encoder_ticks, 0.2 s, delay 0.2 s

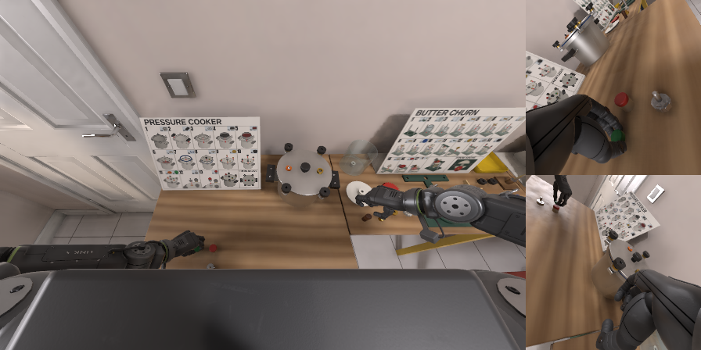R joints 51 103 -87 132 95 -25 -34, 310 -316 173, 0 0 -100, 63 77 0, 18, tips 14 18 90, 14 61 91, 5 37 62, -8 34 55, -18 33 50. L joints 48 78 -122 127 -29 -23 75, 225 231 20, 0 0 -100, -65 76 0, 12, tips 13 -27 104, 20 -51 106, 5 -52 105, -8 -34 49, -18 -34 44. Torso joints 871. Base. Head 0 58. Camera 120 0 677, 53 0 -85, 0 -100 0
2634,3216,1057,3549,3125,1763,1658,18,14,18,90,14,61,91,5,37,62,-8,34,55,-18,33,50,2599,2938,664,3493,1723,1787,2903,12,13,-27,104,20,-51,106,5,-52,105,-8,-34,49,-18,-34,44,871,0,0,2048,2047,2708

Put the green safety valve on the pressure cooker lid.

2634,3216,1057,3548,3125,1763,1658,18,14,18,91,14,61,91,5,36,62,-8,34,55,-18,33,50,2740,2914,635,3568,1987,1728,2723,0,15,-42,99,18,-42,103,5,-45,102,-8,-35,47,-18,-35,42,871,0,0,2048,2047,2708
